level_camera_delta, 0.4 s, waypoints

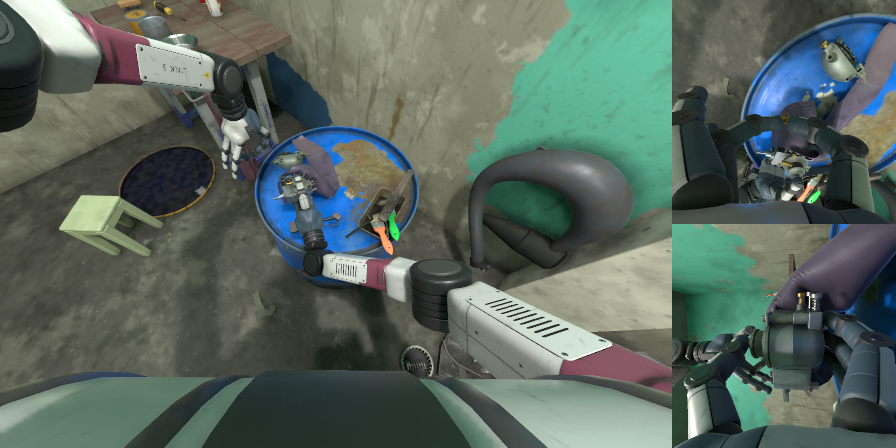R -108 555 417, -28 -16 95, -4 99 15, 80, tips 0 -50 145, 23 48 147, 0 47 147, -23 47 146. L -236 491 491, 0 100 8, 71 -6 70, 3, tips 0 12 129, 23 -87 140, 0 -8 131, -23 -86 141. Camera 665, 0 88 47, 100 0 0

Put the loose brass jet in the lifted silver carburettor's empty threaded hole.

R500499500500500500485t500529496i500481498m500482499r500482499 L571499468492508500497t500497498i500500500m500504498r500500500
